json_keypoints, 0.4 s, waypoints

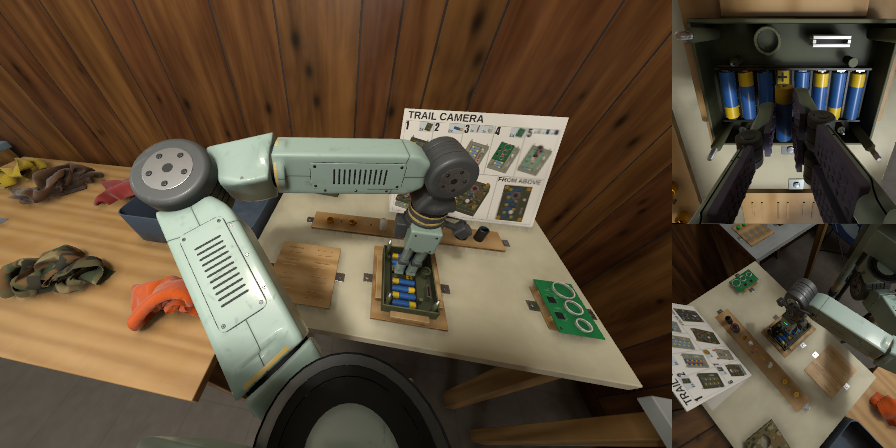R 544 -101 67, 0 1 -100, -100 2 0, 13. Base. Camera 236 11 489, 69 10 -71, 15 -99 0
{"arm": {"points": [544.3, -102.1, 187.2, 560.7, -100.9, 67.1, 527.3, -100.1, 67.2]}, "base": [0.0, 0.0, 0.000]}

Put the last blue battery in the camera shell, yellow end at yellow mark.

{"arm": {"points": [544.6, -104.7, 169.1, 558.2, -105.1, 49.0, 529.7, -104.5, 49.1]}}
